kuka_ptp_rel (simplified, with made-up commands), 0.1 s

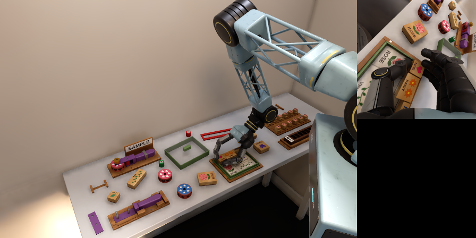R joints 37 80 -28 106 -89 -75 48, 440 -328 43, 49 54 -68, 87 -23 44, 24, tips 0 -24 176, 30 19 177, 0 23 178, -30 27 179. Torso joints 777. Base. Camera 302 582 915, 29 -76 -59, -94 -35 0

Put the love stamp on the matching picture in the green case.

GRIP(38.2)
SET_thumb({thumb_x 0.0, thumb_y -2.7, thumb_z 0.0})
SET_index({index_x 0.0, index_y 3.1, index_z 0.5})
SET_middle({middle_x 0.0, middle_y 2.7, middle_z 0.0})
SET_ring({ring_x 0.0, ring_y 2.2, ring_z 0.0})
